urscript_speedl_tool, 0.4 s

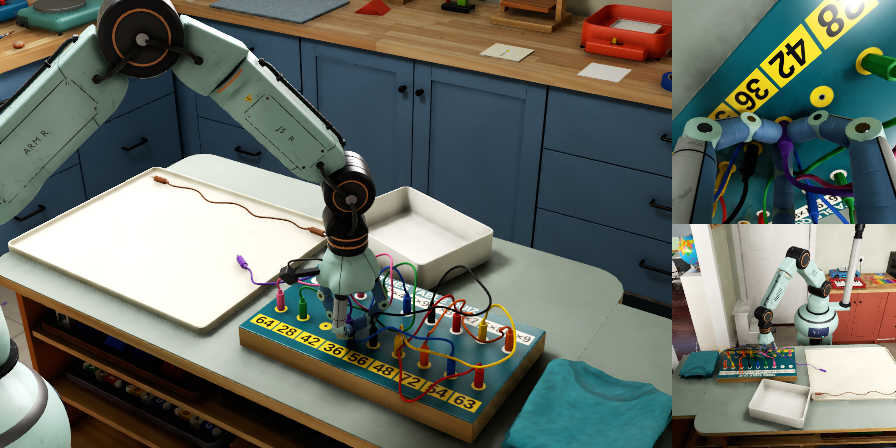R 3 818 1124, 0 100 1, 28 -1 96, 7, tips 0 -11 132, 10 6 133, -11 6 132. Base. Camera 1669, -1 49 87, 100 2 0

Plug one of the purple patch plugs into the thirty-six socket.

speedl(in_tool([-0.003, 0.000, -0.007, 0.00, 0.00, 0.00]), a=5)
rq_move(232)
set_thumb([0.000, 0.000, 0.000])
set_index([0.000, 0.000, 0.000])
set_middle([0.000, 0.000, 0.000])
set_base([0.000, 0.000, 0.000])
